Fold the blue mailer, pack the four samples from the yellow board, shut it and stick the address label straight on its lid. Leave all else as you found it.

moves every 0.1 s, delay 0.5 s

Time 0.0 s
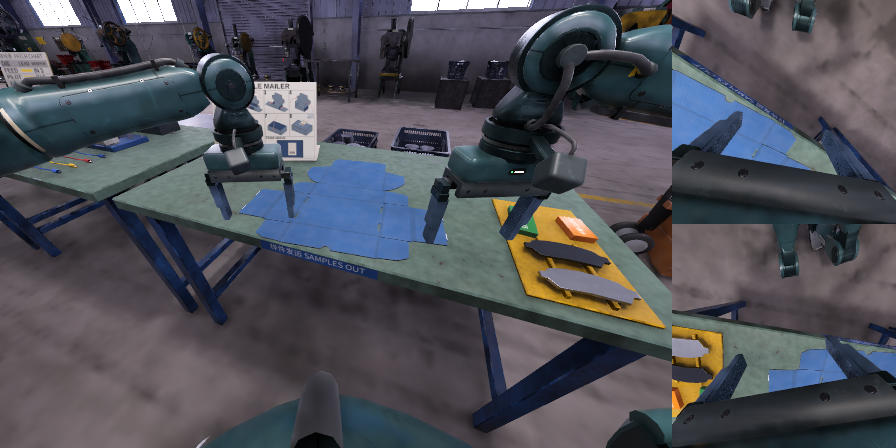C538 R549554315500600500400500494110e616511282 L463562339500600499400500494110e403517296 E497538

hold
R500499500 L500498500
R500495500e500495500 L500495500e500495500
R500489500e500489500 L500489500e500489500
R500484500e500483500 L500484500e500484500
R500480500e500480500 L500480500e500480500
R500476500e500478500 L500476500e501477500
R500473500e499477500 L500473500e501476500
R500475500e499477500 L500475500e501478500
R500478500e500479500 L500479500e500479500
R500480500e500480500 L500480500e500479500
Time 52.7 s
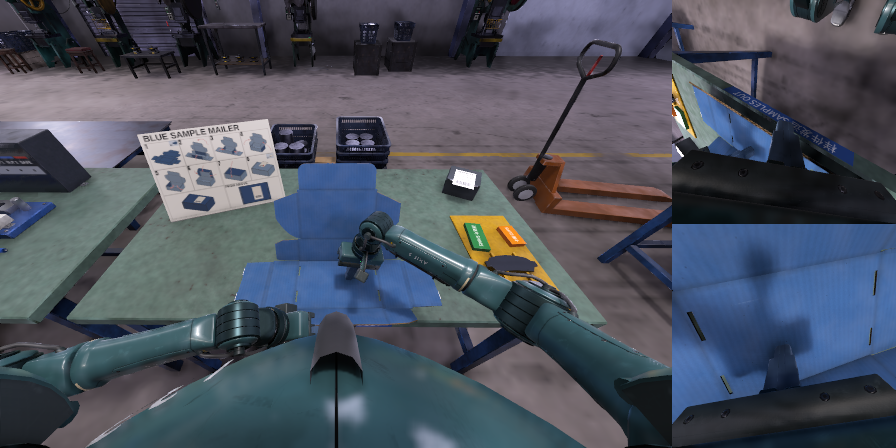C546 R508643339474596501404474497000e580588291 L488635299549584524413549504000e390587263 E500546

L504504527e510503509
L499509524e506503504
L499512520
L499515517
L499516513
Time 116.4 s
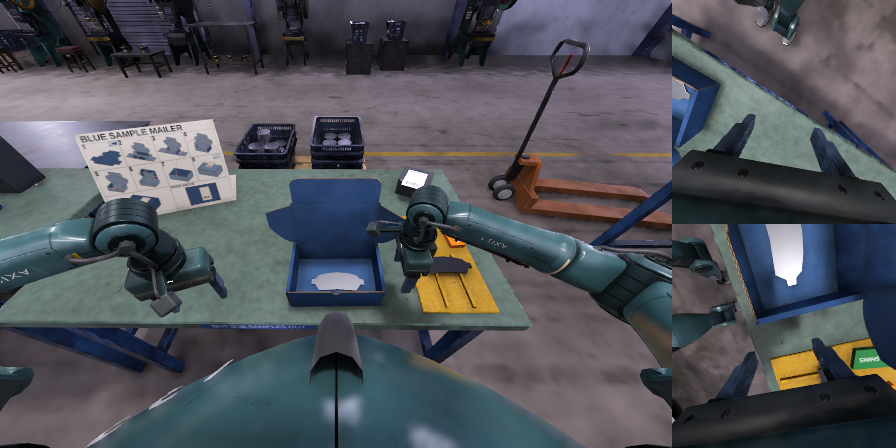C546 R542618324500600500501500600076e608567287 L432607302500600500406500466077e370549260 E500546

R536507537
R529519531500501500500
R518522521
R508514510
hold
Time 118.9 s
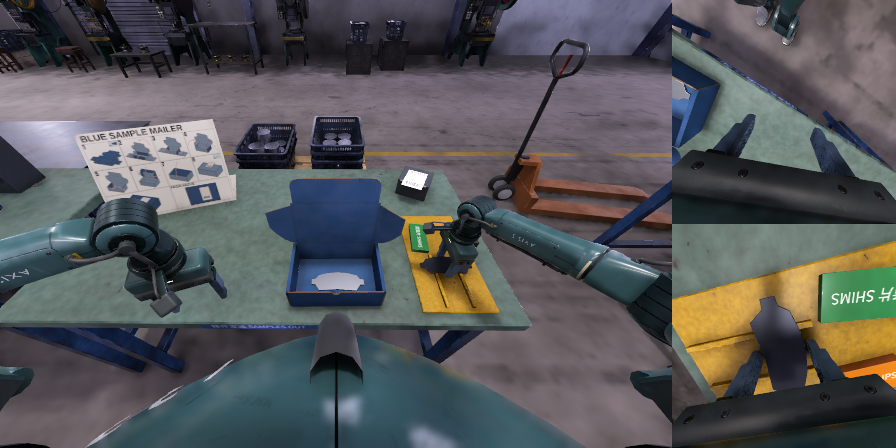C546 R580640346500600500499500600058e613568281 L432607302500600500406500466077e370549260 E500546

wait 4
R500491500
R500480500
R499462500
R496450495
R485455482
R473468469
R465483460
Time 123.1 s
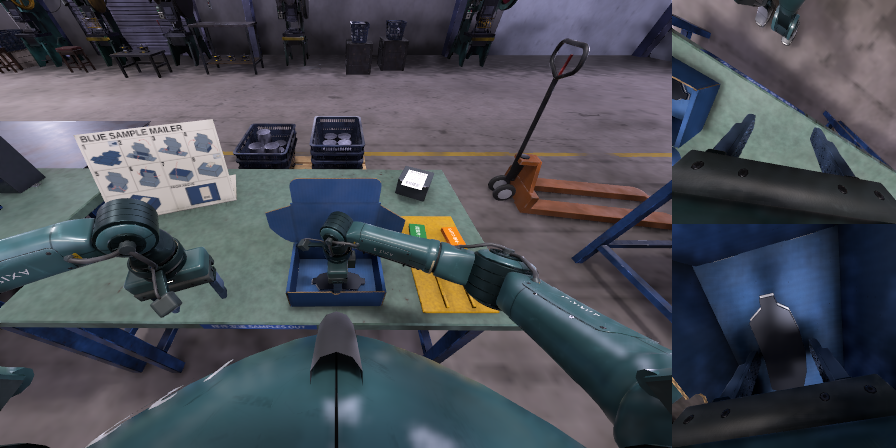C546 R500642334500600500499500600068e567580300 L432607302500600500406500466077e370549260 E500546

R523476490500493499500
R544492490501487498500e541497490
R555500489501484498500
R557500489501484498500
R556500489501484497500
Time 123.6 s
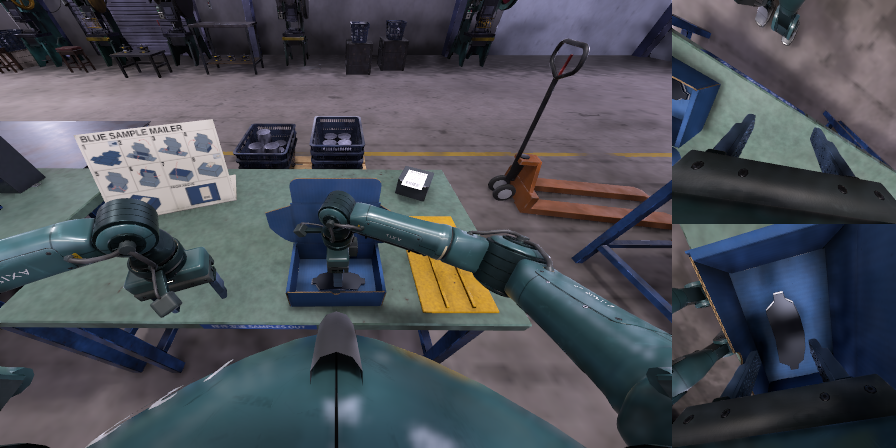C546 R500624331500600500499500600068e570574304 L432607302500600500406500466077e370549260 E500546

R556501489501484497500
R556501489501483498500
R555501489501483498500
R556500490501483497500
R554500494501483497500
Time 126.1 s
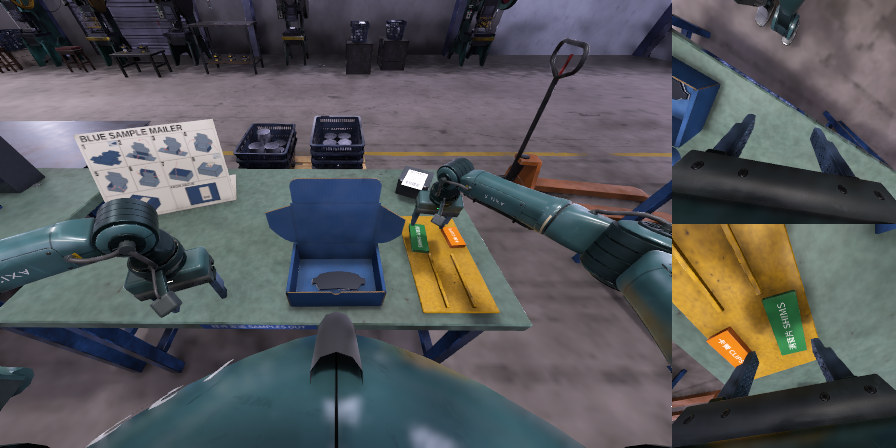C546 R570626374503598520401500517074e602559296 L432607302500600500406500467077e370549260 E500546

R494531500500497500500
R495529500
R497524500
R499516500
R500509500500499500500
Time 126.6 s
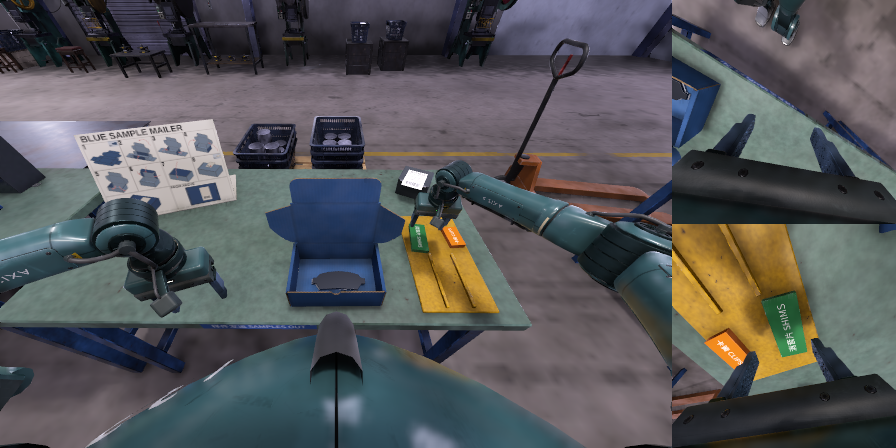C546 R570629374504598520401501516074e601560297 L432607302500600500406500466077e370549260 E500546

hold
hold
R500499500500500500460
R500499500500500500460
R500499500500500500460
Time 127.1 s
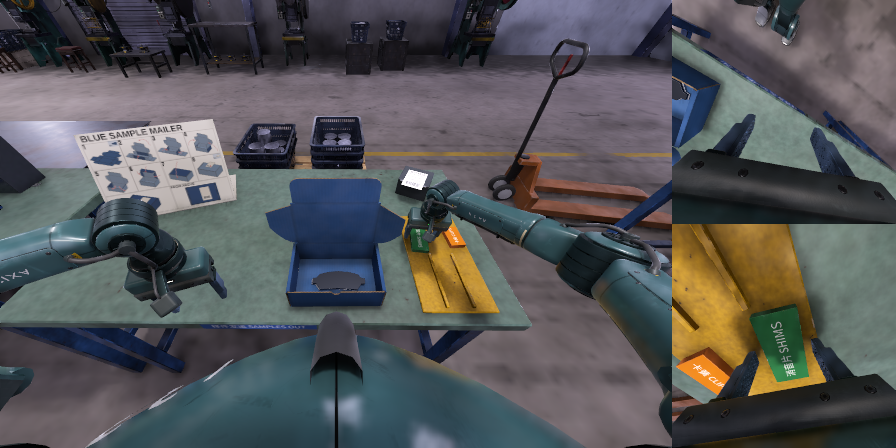C546 R568641374503598520401500514074e597565297 L432607302500600500406500466077e370549260 E500546

R500500500500500500460
R500500500500500500460
R500500500500500500490
R500500500500500500490
R500500500500500500490
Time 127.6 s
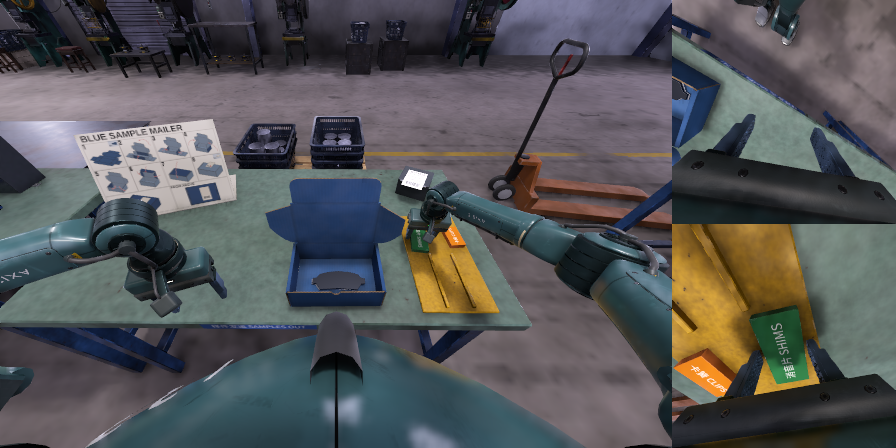C546 R568641374503598520401500513057e597566297 L432607302500600500406500466077e370549260 E500546

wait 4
R500491500
R500480500
R500463500
R499454494
R499457479
R498470461498499500500
R498484449497498500500
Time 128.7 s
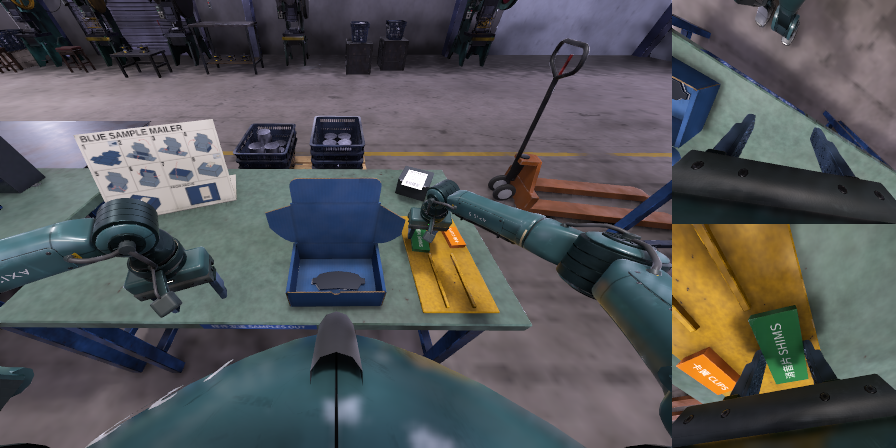C546 R568639374503598520401500513051e597565297 L432607302500600500406500466077e370549260 E500546

R497491445497497500500
R497496443
R496496443497498500500
R491496445497497501500
R482496450498497501500
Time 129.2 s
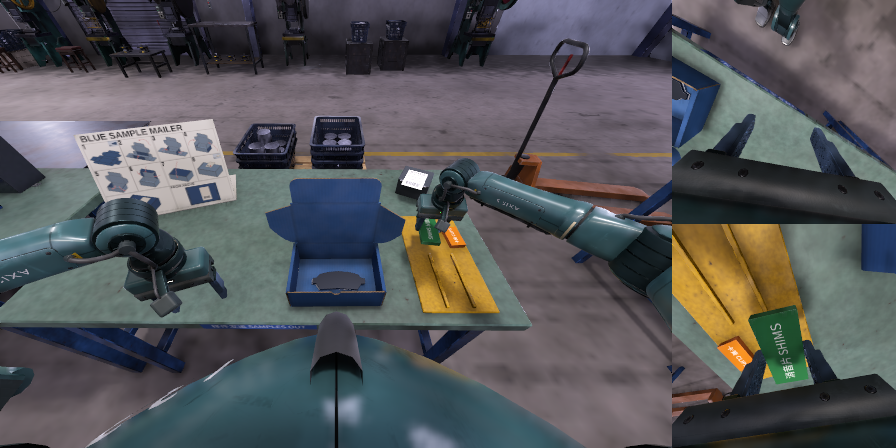C546 R567620363503598520401500512051e608557292 L432607302500600500406500466077e370549260 E500546

R467498467499498500500
R453499485500498500500
R445500499501498500500
R444500505501498500500
R444500507501498500500
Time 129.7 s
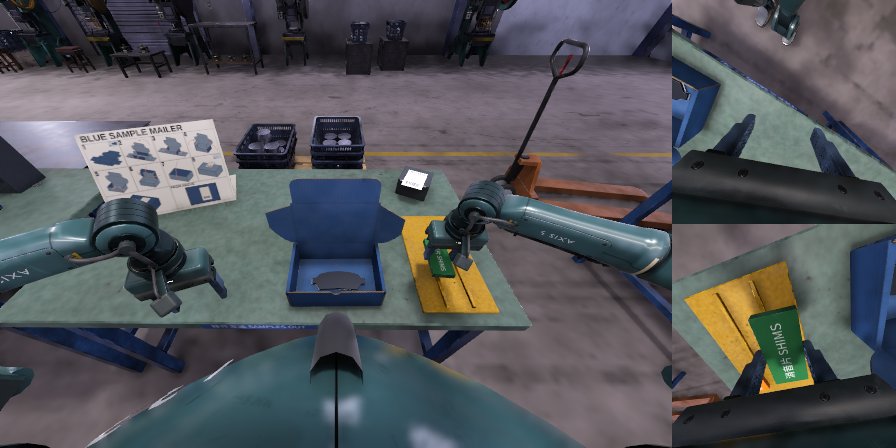C546 R564617335501599516400500507051e620555278 L432607302500600500406500466077e370549260 E500546

R445500508502497500500
R444500509503497500500
R446503508
R453515509502499500500
R464530511
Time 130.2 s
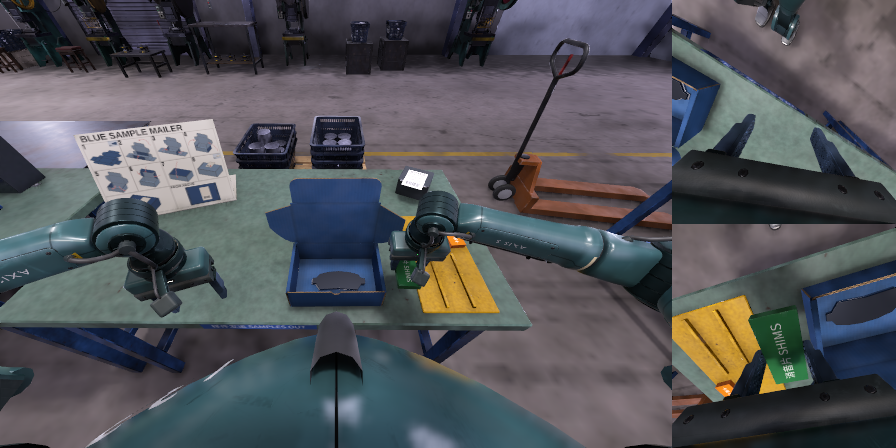C546 R539616329501599517400500504051e610560289 L432607302500600500406500466077e370549260 E500546

R481544512501499501500
R494549511
R501539507
R501524502
R501511500
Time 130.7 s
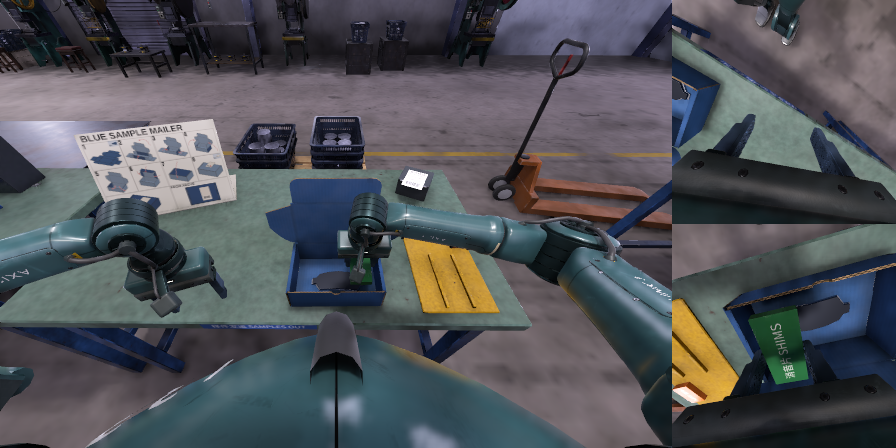C546 R513621334501598520400501501051e587565303 L432607302500600500406500466077e370549260 E500546

hold
hold
hold
R501502500500500499515
hold
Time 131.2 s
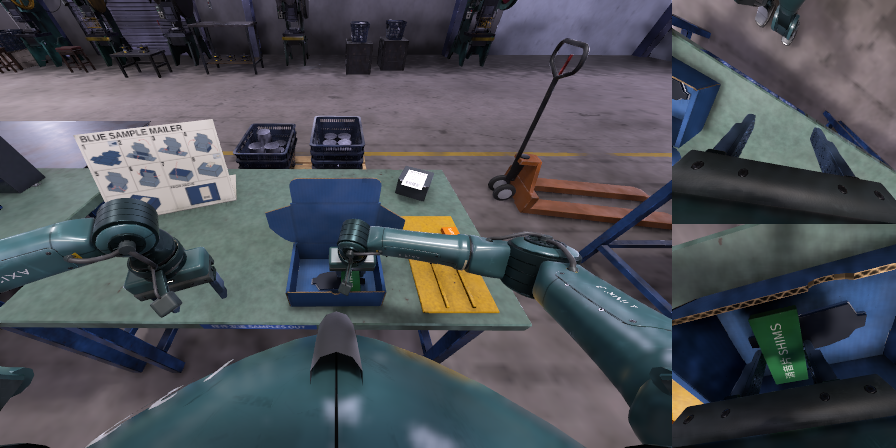C546 R509639338500598521400500500051e580573302 L432607302500600500406500467077e370549260 E500546

R501501500500500500500
hold
R501493499
R500479498
R500468497
R500464494
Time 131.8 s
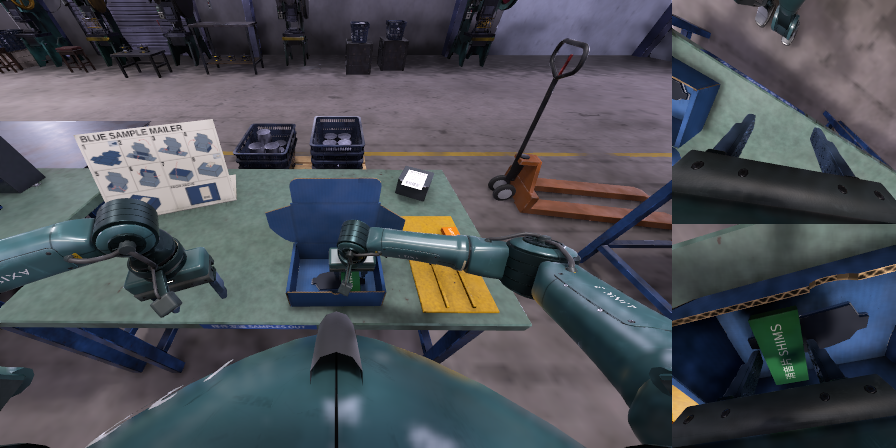C546 R509639338501598521400501500066e579573302 L432607302500600500406500466077e370549260 E500546

R500466492e505490503
R499467491
R512474493501500500504
R533486496502499500500
R550497499503499500500
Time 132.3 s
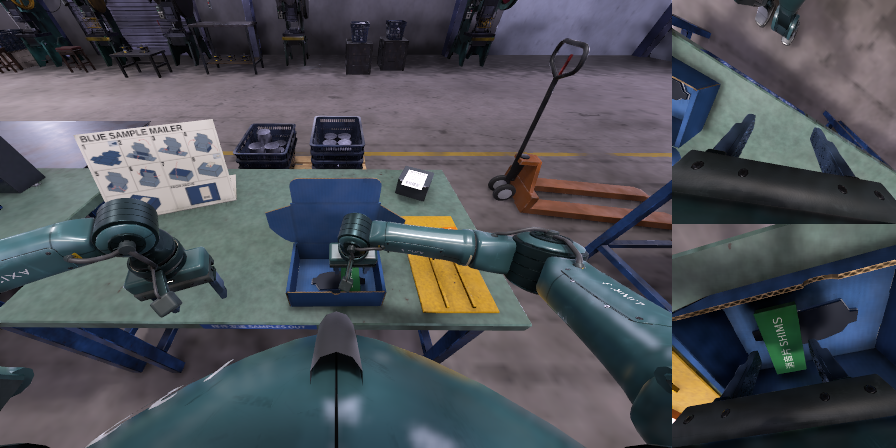C546 R509632337500598521400500500066e581570303 L432607302500600500406500466077e370549260 E500546

R555501499503499500500
R555501499503499500500
R555500500503499500500
R554500503503499500500
R554500507503499500500
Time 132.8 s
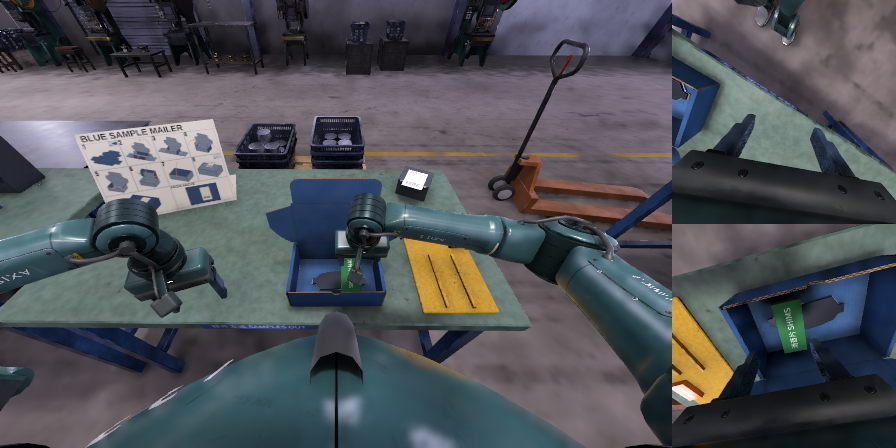C546 R516618333500597523400500499070e589565302 L432607302500600500406500466077e370549260 E500546

R552500513503499500500
R551500521504500500500
R548500528504500500500
R545500532503499500500
R542500534503499500500
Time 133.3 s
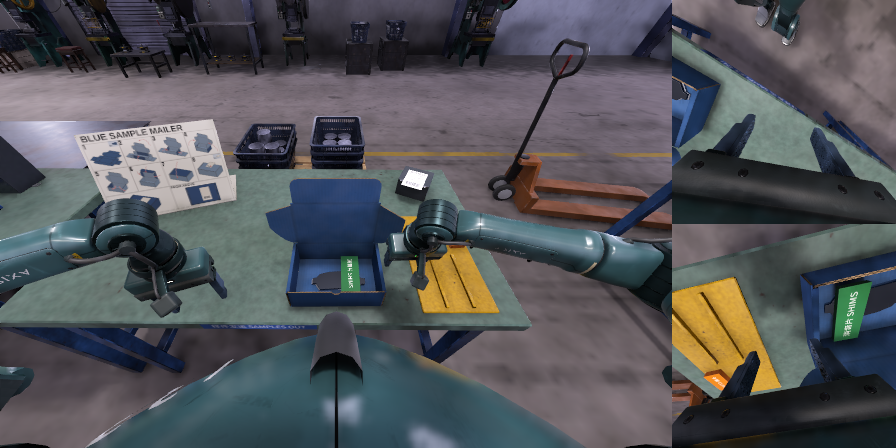C546 R544618334499596528400500497070e613559286 L432607302500600500406500466077e370549260 E500546

R542500536503499500500
R542501536503499500500
R542501536503500500500
R537508532503500500500
R531519526503499500500
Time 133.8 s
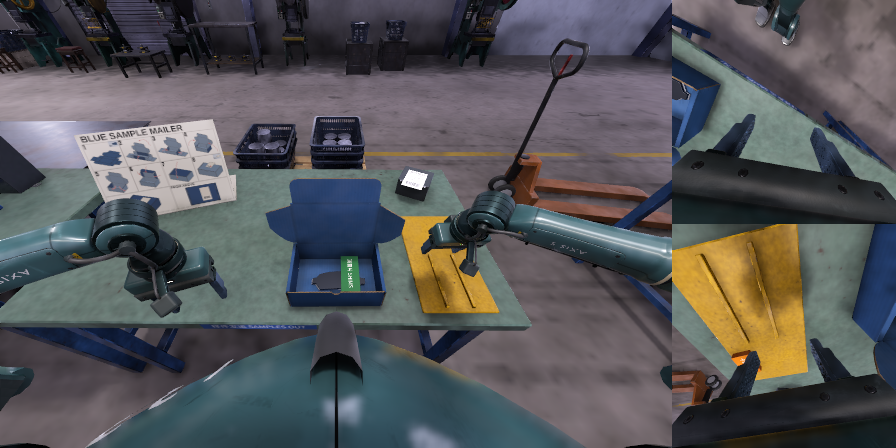C546 R570618345498594534400500496070e623553274 L432607302500600500406500466077e370549260 E500546

R520523517
R510513508
R501504501
hold
hold
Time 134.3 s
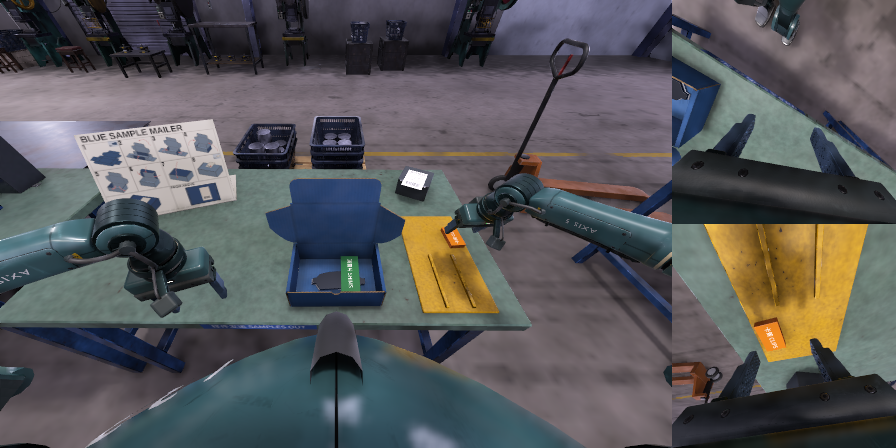C546 R591619364498592539400500495070e623553275 L432607302500600500406500466077e370549260 E500546

hold
R500512501500501500500
R500524501500502500500
R500531501500503500500
R500529501
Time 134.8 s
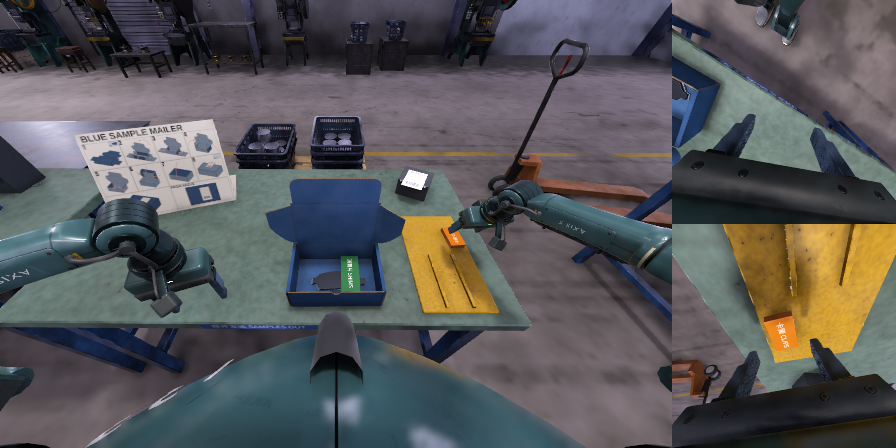C546 R597625368498591540400500494070e621555277 L432607302500600500406500466077e370549260 E500546

R500523501
R500517500500501500500
R501509500
hold
hold
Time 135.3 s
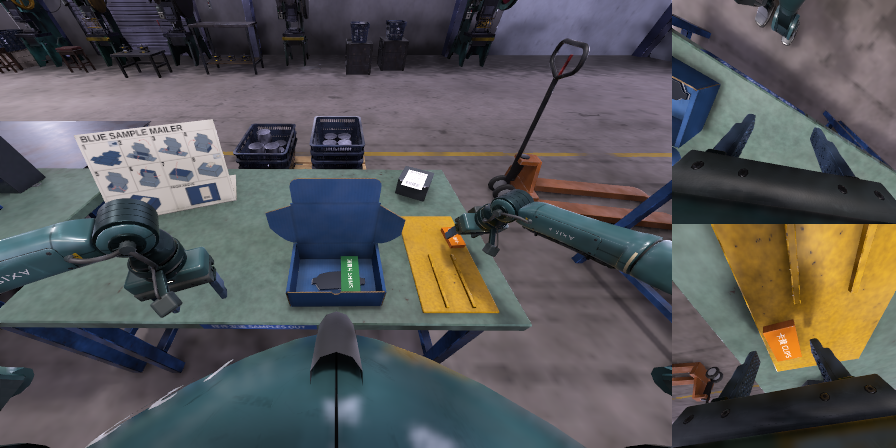C546 R597633369499592540400500496070e619558278 L432607302500600500406500466077e370549260 E500546

R499499500500500500460
R500500500500500500460
R500500500500500500460
R500500500500500500460
R500500500500500500460
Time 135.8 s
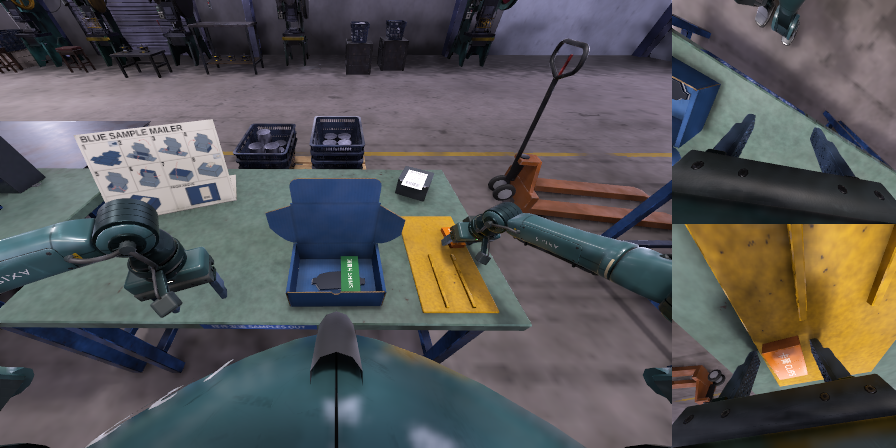C546 R597641369499591540400500498070e617562280 L432607302500600500406500466077e370549260 E500546

R500500500500500500490
R500500500500500500490
R500500500500500500490
hold
hold
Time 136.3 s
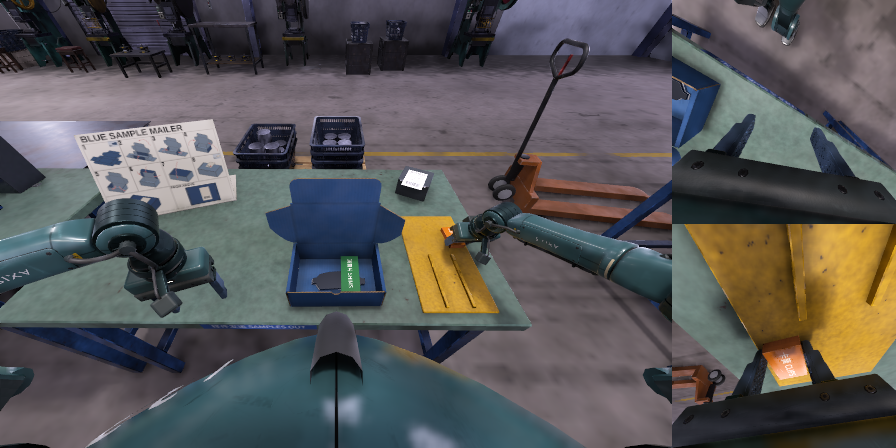C546 R597641369499591540400500498048e617562280 L432607302500600500406500466077e370549260 E500546

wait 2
R500491500
R500480500
R499464499
R496454495499500500500
R486459484495500500500
R475471471491500500500
R467485461487500500500
R465492457486500500500
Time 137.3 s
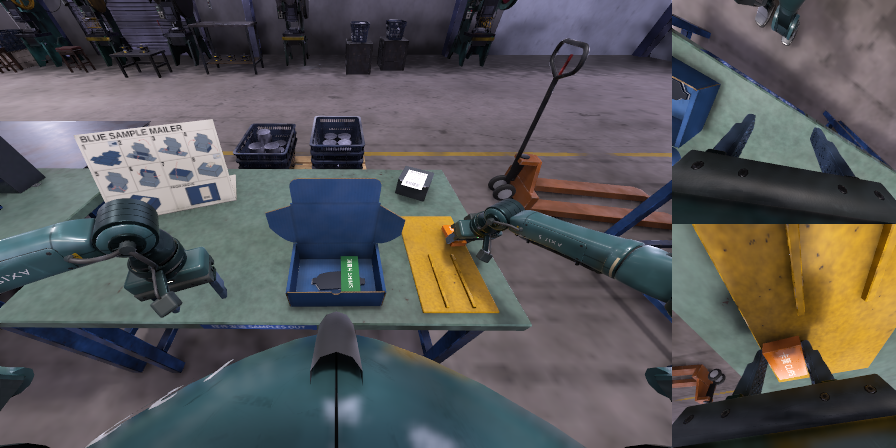C546 R597637369499591540400500498047e618560279 L432607302500600500406500466077e370549260 E500546

R464496456485500500500
R463497456485500500500
R460497458487501500500
R458497461489501500500
R454497470
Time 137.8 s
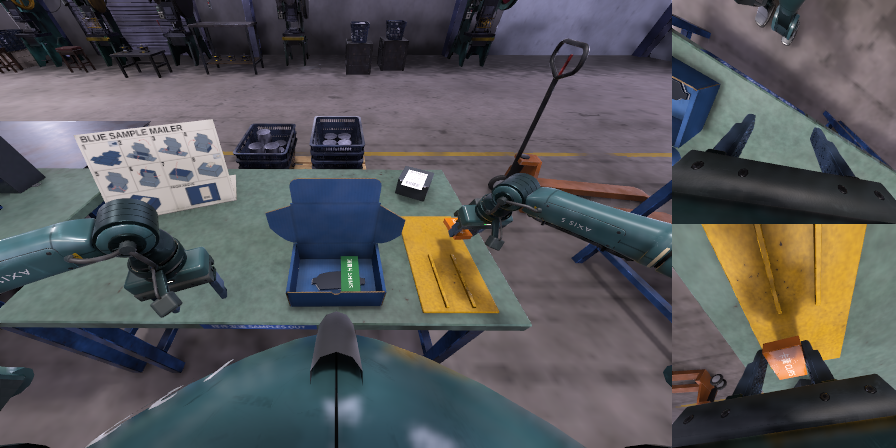C546 R588620358499595530400500498047e623553276 L432607302500600500406500466077e370549260 E500546

R450498480498500500500e483505521
R447500489503500500500
R446500495507500500500
R445500497509500500500
R445500499509500500500
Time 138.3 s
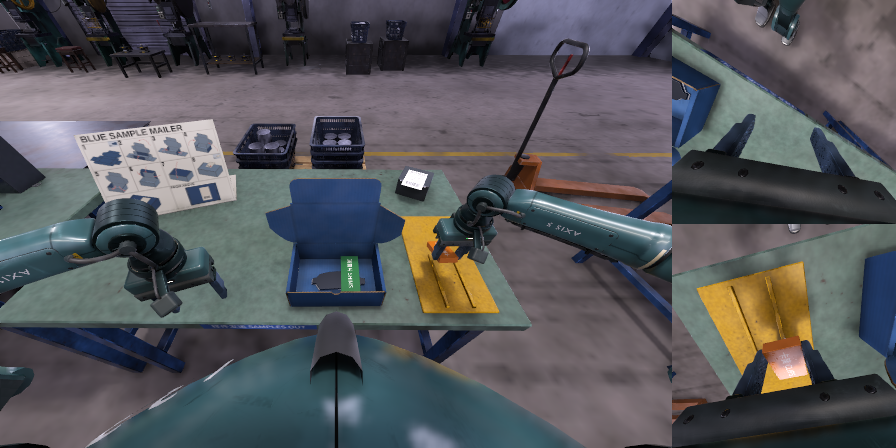C546 R568618336500600508400500499047e621553279 L432607302500600500406500466077e370549260 E500546

R446500499509500500500
R446500499509500500500
R446499499509500501500
R445499499509500501500
R445500499509500500500
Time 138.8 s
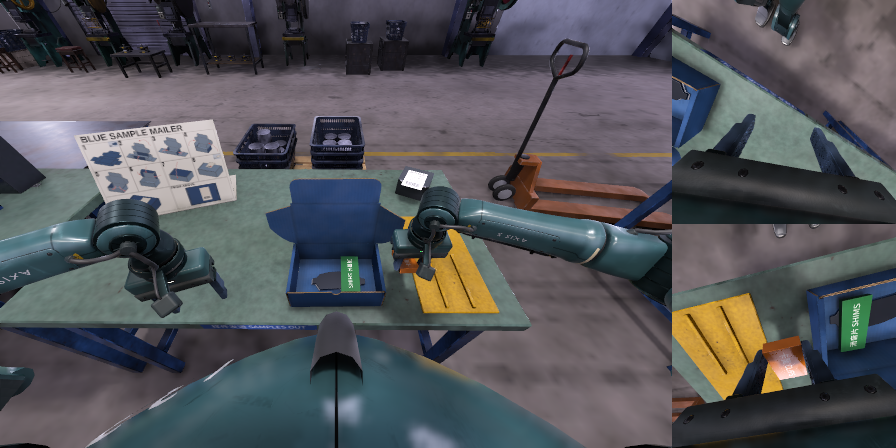C546 R541617330500599514400500499047e609558291 L432607302500600500406500466077e370549260 E500546

R447503499509500500500
R454515502508500500500
R464529505506500501500
R481542509504500501500
R494547510e491521491
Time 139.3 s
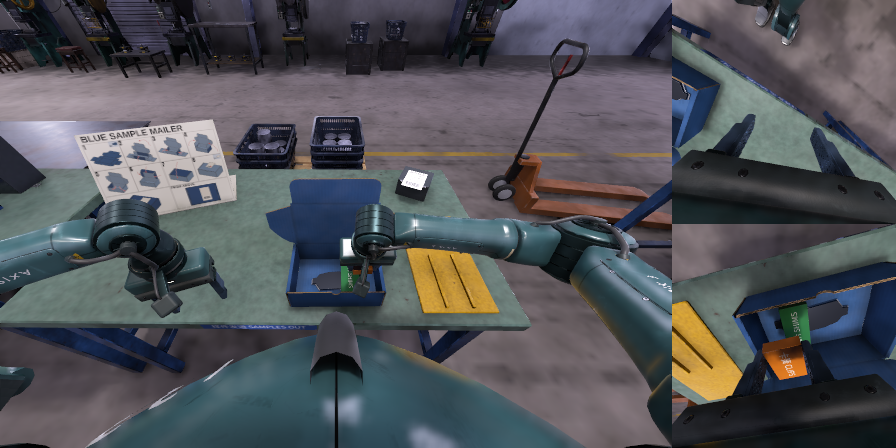C546 R512617329500596529400500499047e587564303 L432607302500600500406500466077e370549260 E500546

R501538507e497518491
R502524502
R501511500
hold
R501502500
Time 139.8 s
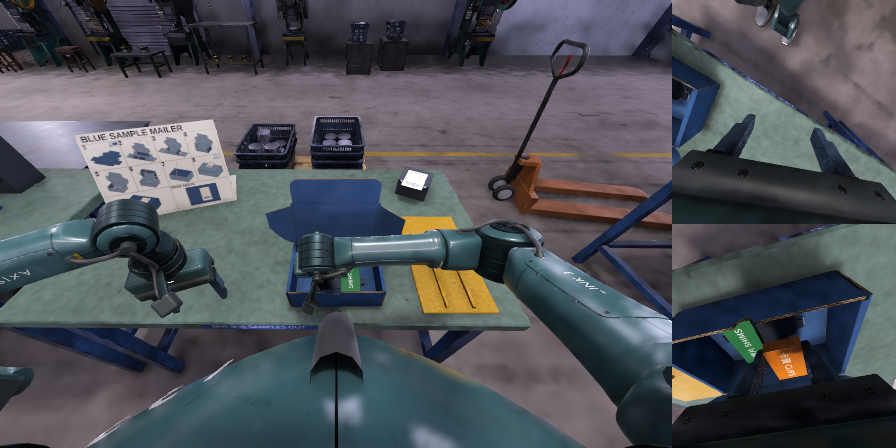C546 R491628331500591540400500500047e567570306 L432607302500600500406500466077e370549260 E500546

hold
R501502500500500499515
hold
hold
hold
R501498500
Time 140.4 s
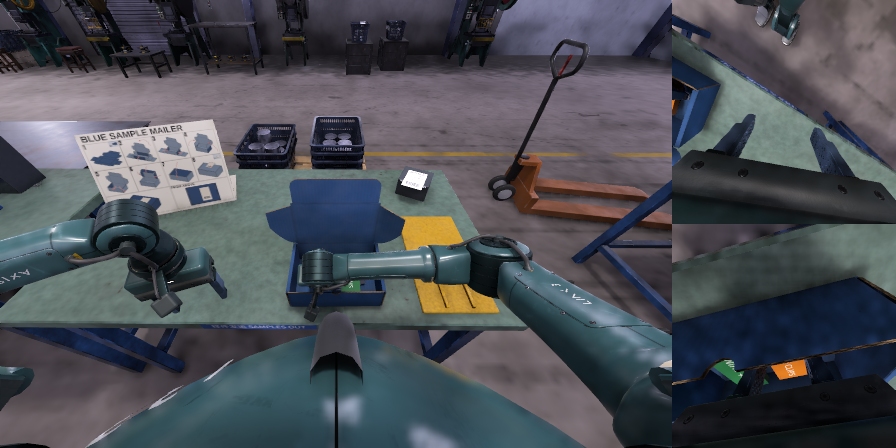C546 R491639333500591541400500500047e566575304 L432607302500600500406500466077e370549260 E500546

R500486499
R500472498
R500465495
R500466493
R500468492
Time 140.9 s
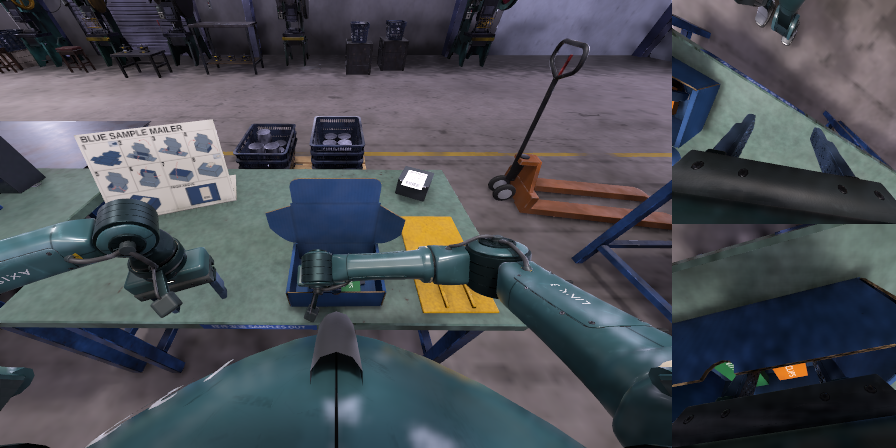C546 R491639332500591541400500500062e565575303 L432607302500600500406500466077e370549260 E500546

R501467490499500500520
R510465483499499502500
R520464478498498504500e527491499
R532466482497497507500e544492493
R540468491495496509500e557489486
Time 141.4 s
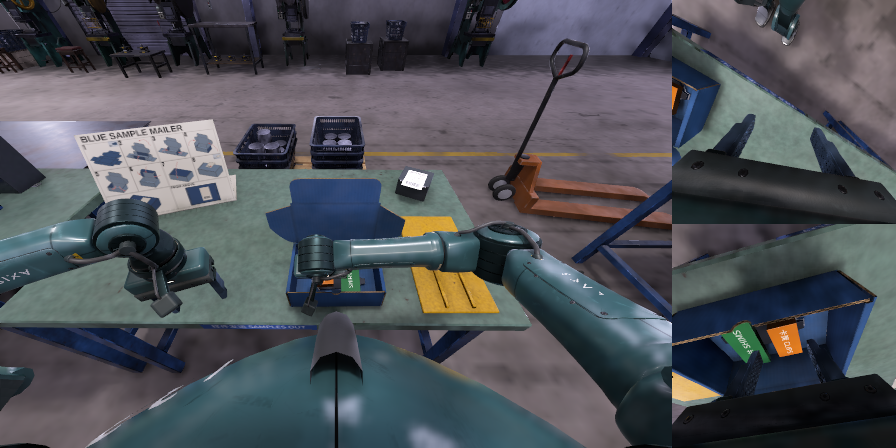C546 R491625330500591541400500500062e567570306 L432607302500600500406500466077e370549260 E500546

R543469497494495511500
R543469498494494512500
R543469498494494512500
R543469499494494512500
R543469502493494512500
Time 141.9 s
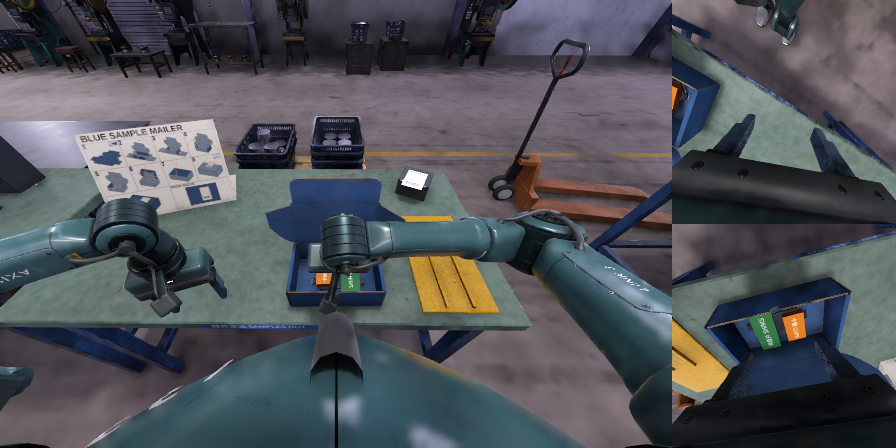C546 R501606322492592538400493496082e578564307 L432607302500600500406500466077e370549260 E500546

R542472507493494512500
R534478522493494513500
R525486537493494513500
R517493548494494513500
R511497548495494511500
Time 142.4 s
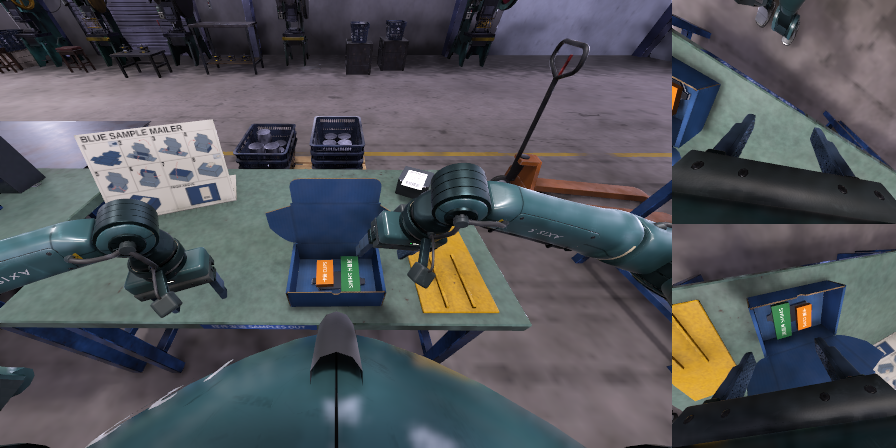C546 R524590321469591526405471488082e610555291 L432607302500600500406500466077e370549260 E500546

R506499531497497507500
R502500511499499502500
hold
hold
hold
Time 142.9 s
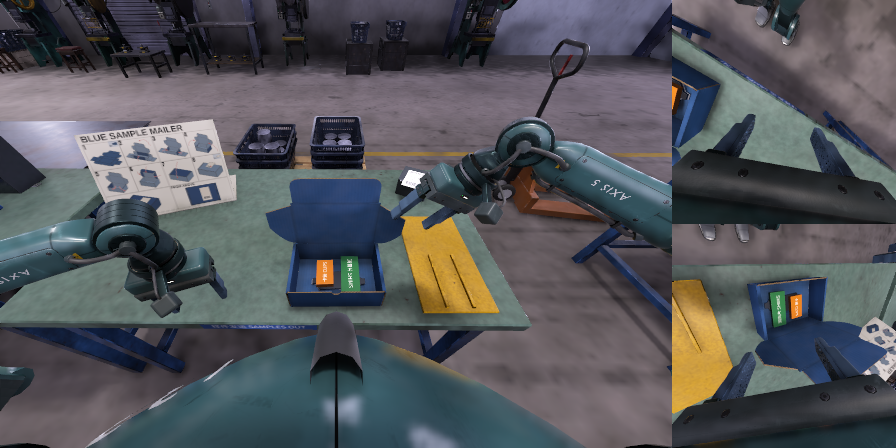C546 R539582338447584511416449483082e621551279 L432607302500600500406500466077e370549260 E500546

hold
R500503517500501500500 L507494512502505495512
R500504531499502500500 L515488524504511491500
R499504526 L519485530505514489500
R500502510500501500500 L519484530505514489500
L519483528505513489500
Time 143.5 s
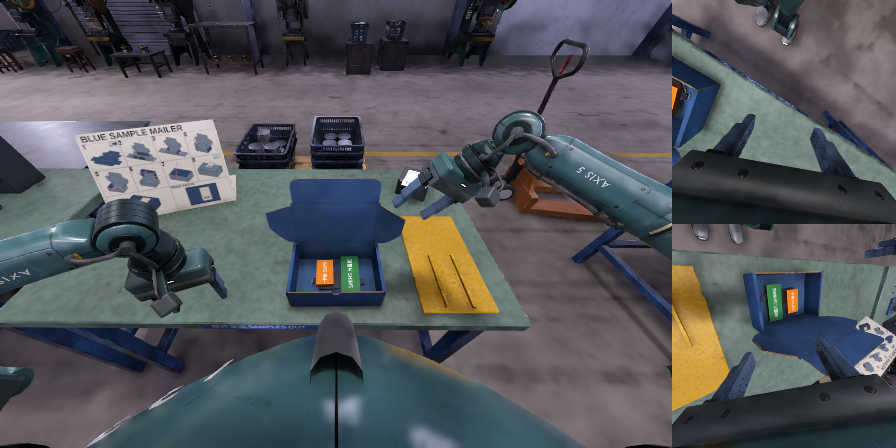C546 R540582343443582509418445483082e618552282 L432607302500600500406500466077e370549260 E500546

L519483528504513489500
L519484529504513489500
L519484529505514489500
L519484528505514489500
L519484528505513489500
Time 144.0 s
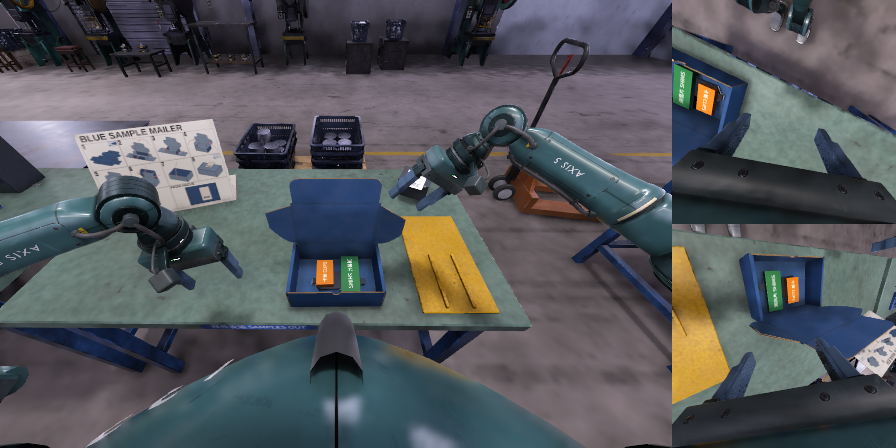C546 R539583352443582509418445485082e614553287 L439601313515599505403515484089e372550264 E500546

L519484528505513489500
L519483528505513489500
L519483528505513489500
L518484530505513489500
L514490538504510492500
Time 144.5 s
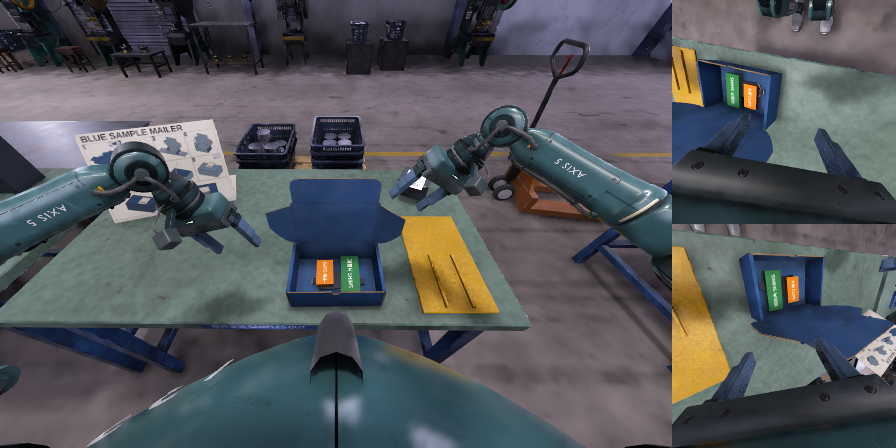C546 R540583352443582509418445485082e614553287 L449593328536593506407535510089e376552273 E500546

L509496542502506495500
L504500529501503498500
hold
hold
hold
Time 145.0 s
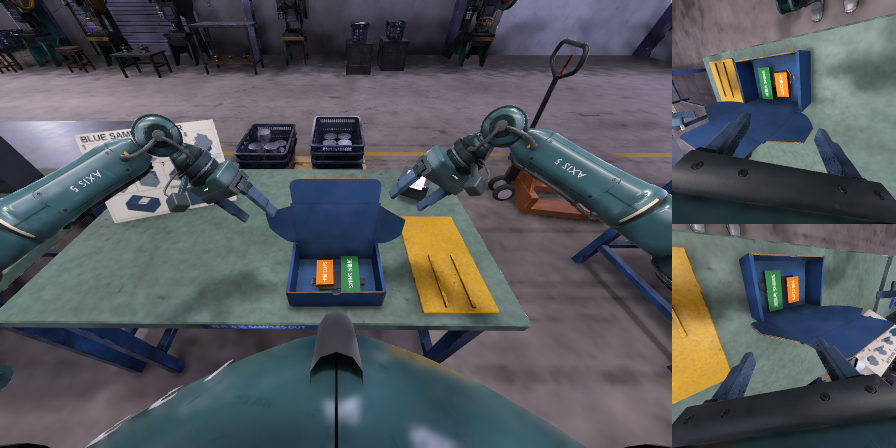C546 R540583352443582509418445485082e614553287 L458584343555584503421551534089e384556284 E500546

hold
hold
hold
L499500501
hold
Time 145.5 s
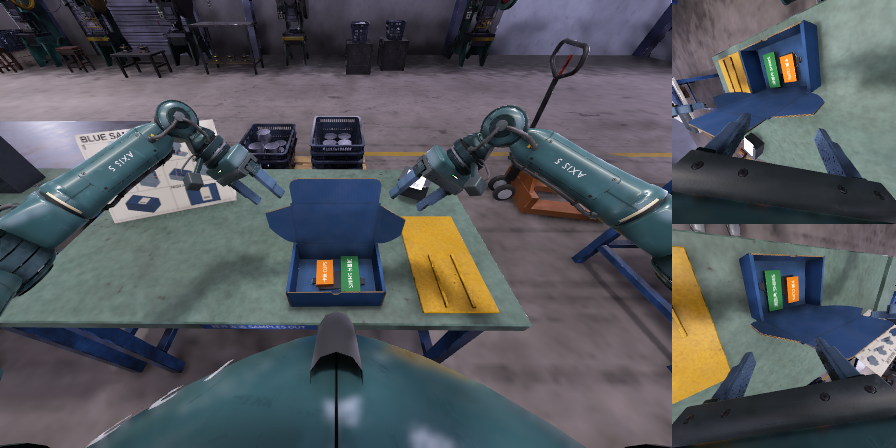C546 R540583352443582509418445485082e614553287 L461584355558581501425553540089e392556292 E500546

hold
hold
R490509502 L507511502
R480518504 L514523504
R477526505 L518529503
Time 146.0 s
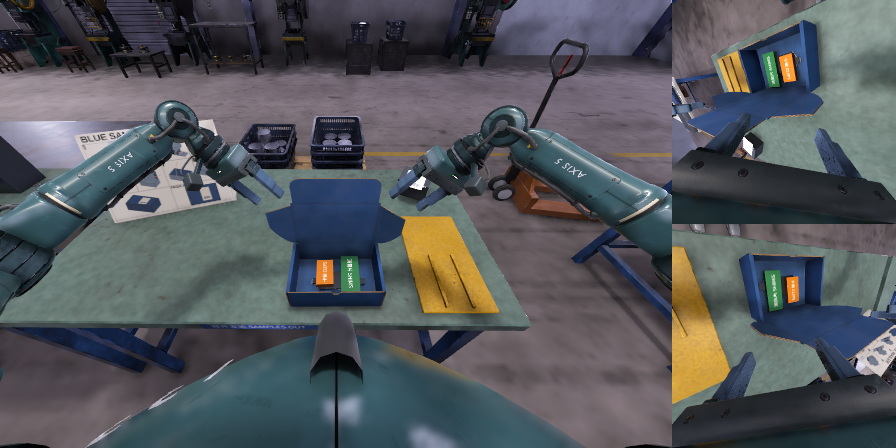C546 R540583352443582509418445485082e614553287 L461584355558581501425553540089e392556292 E500546

R481525504499501500500 L518525501499498499496
R488516501495508501500 L511515498496491499500
R495505500491514501497 L504505496492484500500
R499499499492514501500 L499498495490480500500
R499498497496512501494 L499498495489479500494
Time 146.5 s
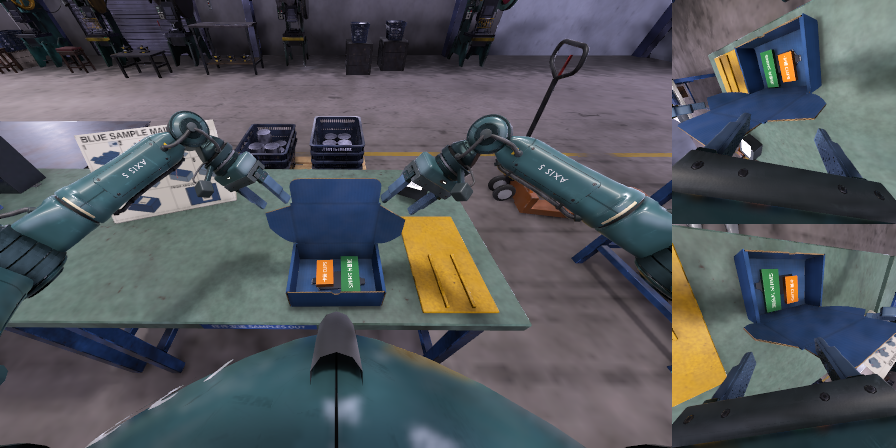C546 R534588353443582509418445485082e612555289 L464590356558581501425553540089e393558293 E500546

R499498495498515501500 L499498494491479500500
R499498493499519501495 L500497492495478500494
R499498493499523501500 L500497492497478499500
R497498493500525502495 L501496492497478498495
R497498494500526503500 L502497494498476498500
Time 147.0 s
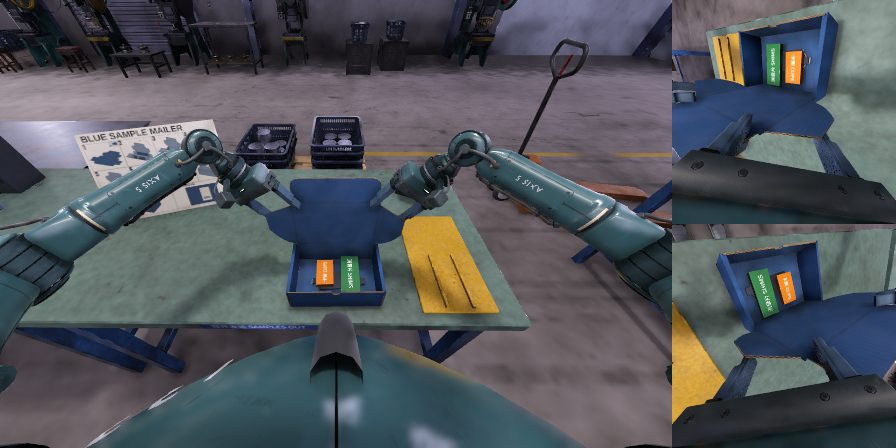C546 R530593353444582510418443504075e609558291 L468595355558581505419557515081e394561292 E500546

R497497495500526505494 L503497494500475498495
R497497496499525508500 L503497495500474496500
R496497497498525510495 L503497495499473494495
R497498498497525512500 L503497496498474492500
R497498500497524513500 L503497497498476490495e497503494
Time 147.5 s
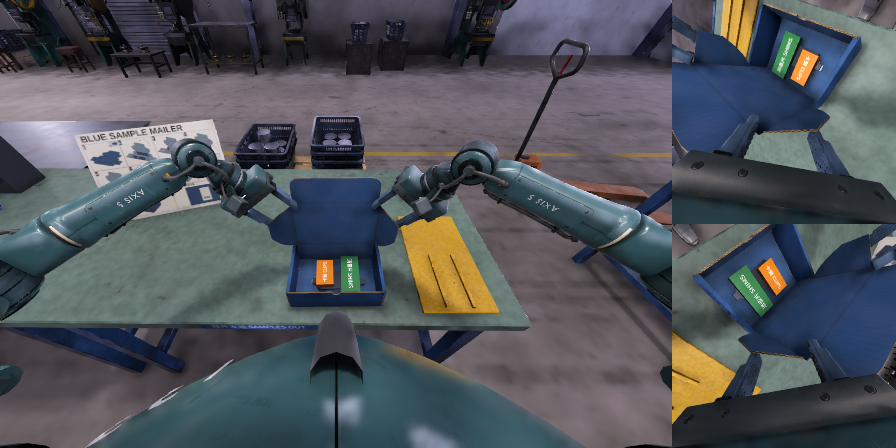C546 R529592350449581530427441535064e614558286 L468594351554582520421558479069e388561286 E500546

R498499500498516510500 L503498499497476487500
R498499500498508506500 L503499499495475484500
R500501502496508511500 L502500501493478480500
R500502503492512520500 L501501503491482477500
R500502504491514525500 L500502504490484474500
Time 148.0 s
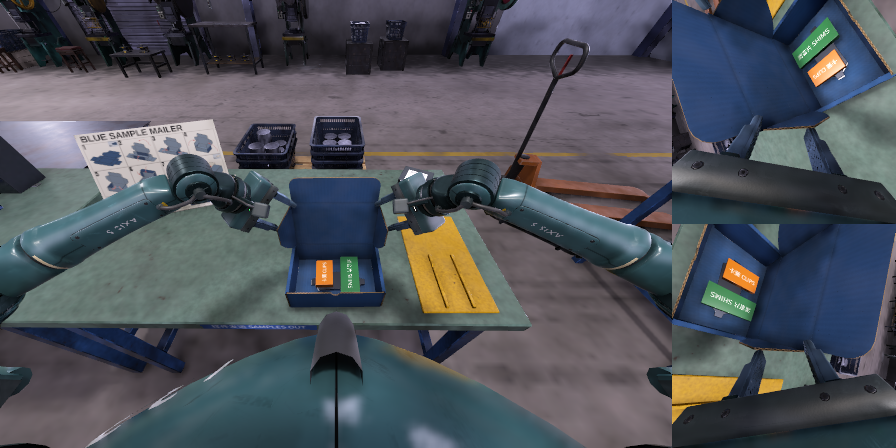C546 R528591349455575549459434563054e615560282 L470592349546578543444563446055e385562282 E500546

R499502505491514525500 L500502505490486475500
R500503505490510521500e505504490 L500503505490491479500
R500503506490504517500 L500503506491496483500
R500502507491501515500 L499503507491498484500
R500503506491501514500 L499503507491499486500
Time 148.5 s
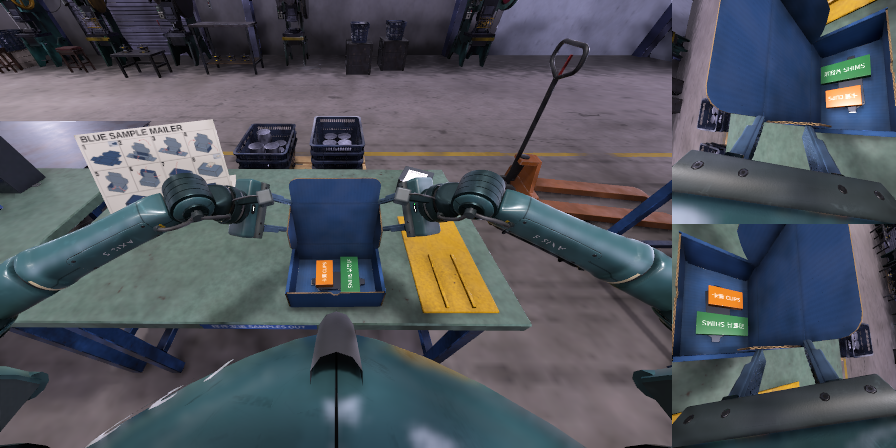C546 R528591350449568552491435575054e617564279 L470592349551568553491566425054e383566277 E500546

R500502504494501509500 L500502504494500491500
hold
hold
hold
R497500502501493499500 L502500503501506502500
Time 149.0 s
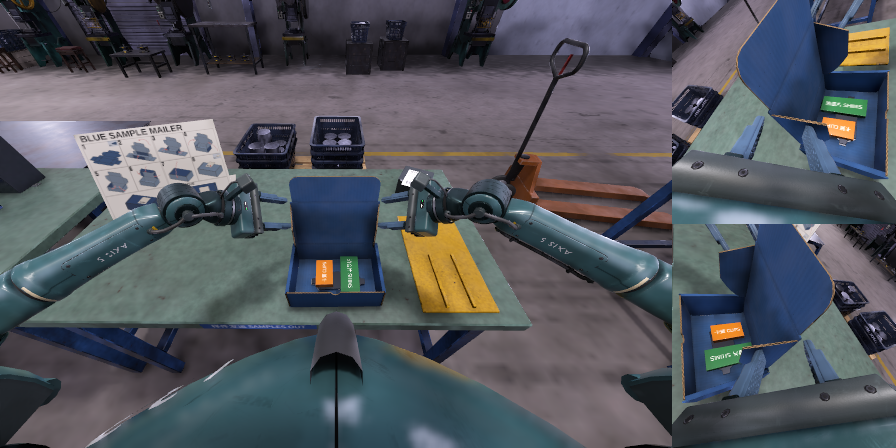C546 R528592352434557548520451585054e618566274 L470593352566557549521549415054e382569272 E500546

R495500505501486497500 L504500505501514503500
R494500506501482497500 L505500506501517504500
R494499506501481497500 L505500506501518504500
R494499505501482497500 L505499505501518504500
R494500501501483497500 L505500501501516503500
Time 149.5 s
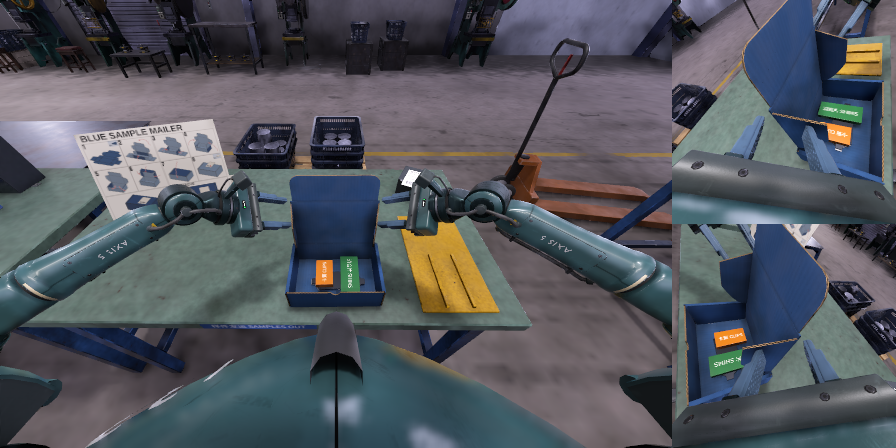C546 R528592353431555546522456587054e618567274 L470593353569555547523545414054e382570271 E500546

R494507481501489498500 L505507481501510502500
R494514461 L505514461
R495521454 L504520455
R497525462 L503524463
R499531471 L501530472
